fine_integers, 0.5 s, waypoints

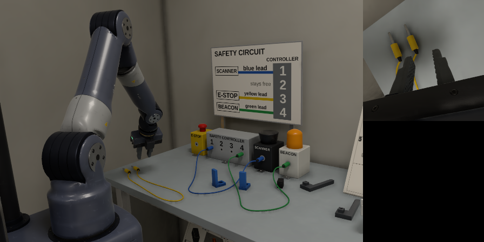R 481 317 76, 17 51 -84, 95 -31 0, 30. Base. Camera -250 -692 462, 67 71 -21, 72 -69 -7
48055,31692,7616,-22190,-16104,-6476,3008,0,0,0

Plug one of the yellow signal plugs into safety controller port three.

46532,33635,5792,-21402,-16881,-6256,3008,-2,0,0
